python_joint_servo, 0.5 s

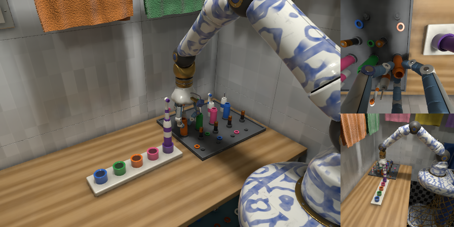R joints -3 48 -7 86 6 47 -64, 591 -14 67, -1 -1 -100, 52 85 -1, 20, tips 0 -15 146, 17 9 146, -17 9 146. Torso joints 578. Base. Camera -53 477 567, 72 -48 -50, -56 -83 -2
arm.servo_j([-0.054, 0.840, -0.116, 1.501, 0.109, 0.813, -1.125])
arm.gripper.move(0.020)
arm.move_thumb(0.000, -0.015, 0.146)
arm.move_index(0.017, 0.009, 0.146)
arm.move_middle(-0.017, 0.009, 0.146)
torso.move(0.578)
base.move(0.000, 0.000, 0.000)

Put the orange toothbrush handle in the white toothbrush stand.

arm.servo_j([-0.064, 0.731, -0.130, 1.481, 0.098, 0.942, -1.118])
arm.gripper.move(0.006)
arm.move_thumb(0.000, -0.001, 0.139)
arm.move_index(-0.002, -0.002, 0.135)
arm.move_middle(0.002, 0.000, 0.135)
